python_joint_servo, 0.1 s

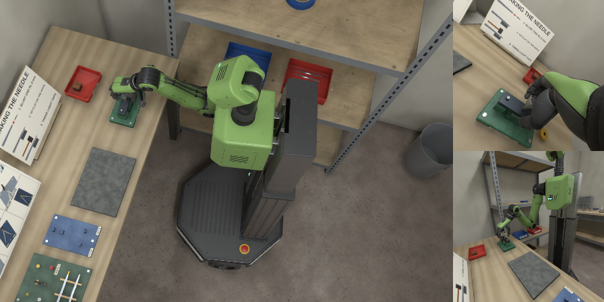R joints 8 9 129 -101 11, 466 -212 87, 0 -5 -100, 98 -18 1, 42, tips 14 17 125, 24 75 126, 6 75 126, -11 42 58. Torso joints 679. Base. Camera 130 606 1774, -3 -36 -93, -99 -9 7
arm.servo_j([0.142, 0.163, 2.259, -1.763, 0.191])
arm.gripper.move(0.042)
arm.move_thumb(0.014, 0.017, 0.125)
arm.move_index(0.024, 0.075, 0.126)
arm.move_middle(0.006, 0.075, 0.126)
arm.move_ring(-0.011, 0.042, 0.058)
torso.move(0.679)
base.move(0.000, 0.000, 0.000)

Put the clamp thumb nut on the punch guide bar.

arm.servo_j([0.170, 0.225, 2.283, -1.835, 0.303])
arm.gripper.move(0.047)
arm.move_thumb(0.014, 0.016, 0.125)
arm.move_index(0.024, 0.078, 0.126)
arm.move_middle(0.006, 0.078, 0.126)
arm.move_ring(-0.010, 0.041, 0.064)
